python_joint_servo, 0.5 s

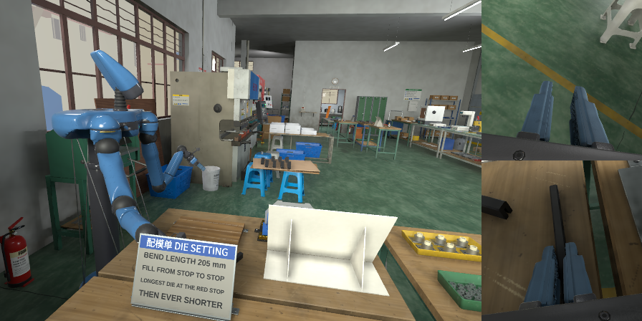R joints 46 49 50 41 -66 125, 687 -644 881, 79 6 -62, 7 -100 0, 11. L joints 65 6 136 29 -101 156, 355 556 935, 67 31 -68, 42 -91 0, 23. Torso joints 551. Base. Camera 940 -1450 1484, -14 96 -22, 99 15 4
right.servo_j([0.797, 0.855, 0.875, 0.719, -1.155, 2.174])
right.gripper.move(0.011)
left.servo_j([1.135, 0.106, 2.373, 0.503, -1.760, 2.730])
left.gripper.move(0.023)
torso.move(0.551)
base.move(0.000, 0.000, 0.000)

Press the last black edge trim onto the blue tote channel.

right.servo_j([0.803, 0.827, 1.053, 0.678, -1.263, 2.284])
right.gripper.move(0.000)
left.servo_j([1.137, 0.106, 2.372, 0.505, -1.760, 2.729])
